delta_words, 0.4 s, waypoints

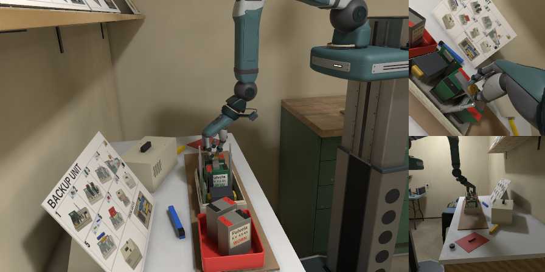R 15 443 1014, -1 100 2, -96 -1 -28, 0, tips 2 36 124, 29 58 125, 7 45 72. Camera 587, -2 35 94, 100 5 0

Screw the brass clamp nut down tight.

R right 0 close 1t513507498i492491497m500500499
